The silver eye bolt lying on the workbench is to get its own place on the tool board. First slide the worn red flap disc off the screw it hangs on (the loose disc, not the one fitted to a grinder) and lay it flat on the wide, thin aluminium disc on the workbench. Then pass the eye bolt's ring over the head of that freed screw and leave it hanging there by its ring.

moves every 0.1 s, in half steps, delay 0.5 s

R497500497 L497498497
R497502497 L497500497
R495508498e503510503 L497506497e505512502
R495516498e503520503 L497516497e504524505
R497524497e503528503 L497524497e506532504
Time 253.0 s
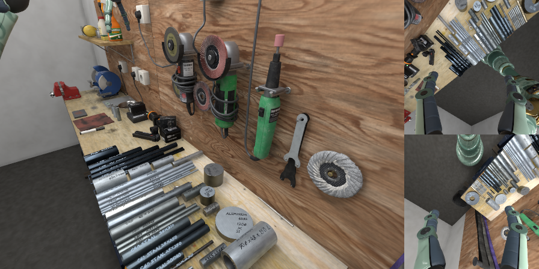C530 R452498293500600500516500599083t500451596i500549597e405486262 L447507396500600500485500401083t500550596i500451597e389487388

R497532497e503536503 L497530497e505538502
R497540497e503542501 L497538497e504544505
R494546496e504542494 L495546498e503548507
R494550496e504544489 L497548497e501548508
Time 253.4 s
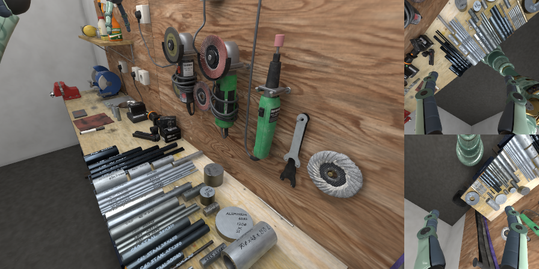C530 R452500293500600500516500599083t500450596i500549597e406487262 L447509396500600500485500401083t500550596i500451597e389488388

R497546497e506544495 L497546497e504546505
R497542497e505544502 L497540497e505544502
R497542497e504544500 L497542499e505546502
R497542497e506544499 L497542499e505546502
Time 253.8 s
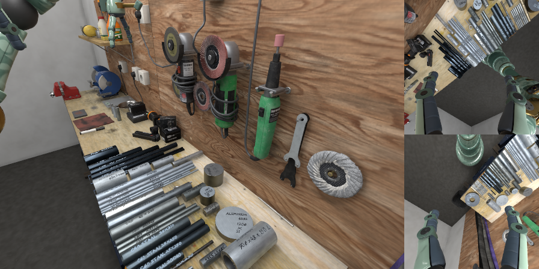C530 R452508293500600500516500599083t500450596i500549597e406494261 L447517396500600500485500401083t500550596i500451597e389496389

R497538497e505544502 L497538497e505544502
R497540497e505544502 L497538497e504544500
R497542497e506544499 L497540497e505544502
R497540497e506544499 L497540497e505544502
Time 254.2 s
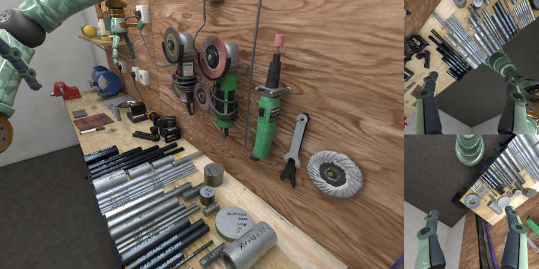C530 R452518292500600500516500599083t500450596i500549597e406503259 L447527396500600500485500401083t500550596i500451597e389507391

R497538497e505542502 L497538497e504542500
R495540498e506542499 L497540497e504544500
R495540498e506544499 L495538498e505544502
R497542497e506544499 L497540497e505544502
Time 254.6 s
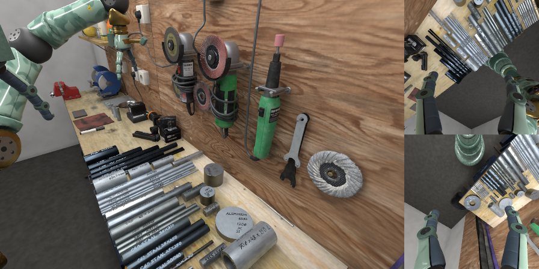C530 R452527292500600500516500599083t500450596i500549597e407512259 L448536396500600500485500401083t500550596i500451597e389517391

R497540497e506544499 L497538497e506544499
R497540499e506544499 L497540499e507544501
R497542499e506542499 L497542499e505544502
R497540497e506542499 L497538497e505542502
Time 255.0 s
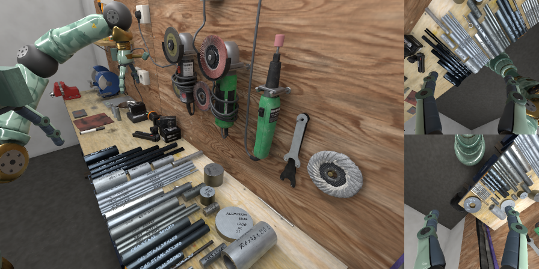C530 R452536292500600500516500599083t500450596i500549597e408521258 L448545396500600500485500401083t500550596i500451597e389526392

R497538497e506542499 L497536497e507544501
R497538497e506542499 L497538497e507544501
R497542497e507544497 L497542497e505544502
R495540498e507544497 L497540497e504544500
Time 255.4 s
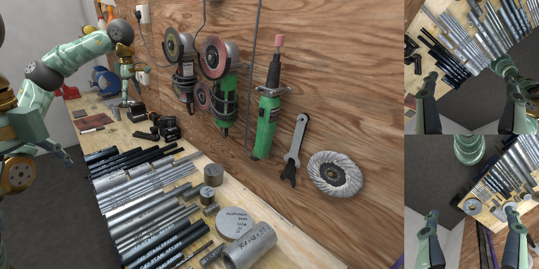C530 R452545292500600500516500599083t500450596i500549597e408530257 L448555396500600500485500401083t500550596i500451597e390536392

R495540498e507544497 L496540500e505544502
R497540497e507542497 L496540500e505546502
R497540497e506542499 L497538497e507544501
R496538500e506542499 L497536497e507544501
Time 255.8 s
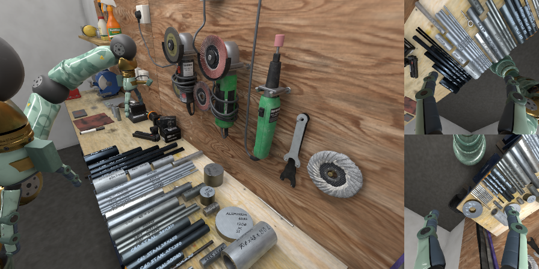C530 R452554292500600500516500599083t500450596i500549597e409539256 L448563396500600500485500401083t500550596i500451597e390546393

R495534498e507542501 L497534497e507544501
R497528497e505540506 L495528498e507540497
R497520497e505530506 L495518498e507530497
R495512498e503518503 L497510497e506518499
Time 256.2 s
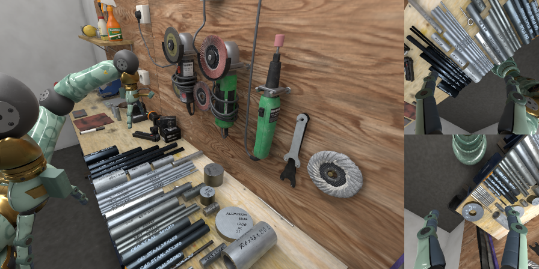C530 R452563292500600500516500599083t500450596i500549597e410549255 L448573396500600500485500401083t500550596i500451597e390556394

hold
hold
R497500499 L497500499
L497500499
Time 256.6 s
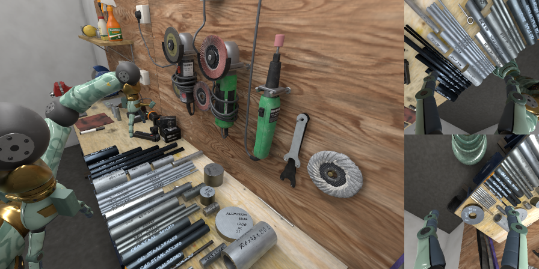C530 R452571292500600500516500599083t500450596i500549597e411557254 L447580396500600500485500401083t500550596i500451597e391565394

hold
hold
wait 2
L497498499502498499500t500499500i500501500
L499498498506492495500t500490500i500512500e495492494
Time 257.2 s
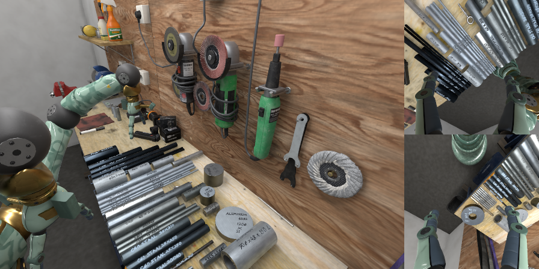C530 R452571293500600500516500599083t500450596i500549597e411559255 L447581396500600500485500401083t500550596i500451597e391567394

L502498499511484491500t500488500i500512500e487482486
L504498500516474486500t500489500i500511500
L505498502519468485500t500492500i500509500
L509498505521462479500t500494500i500504500
L511498506523458472500t500495500i500504500e485494496
L513498505525454467500t500501501i500507500e484496498
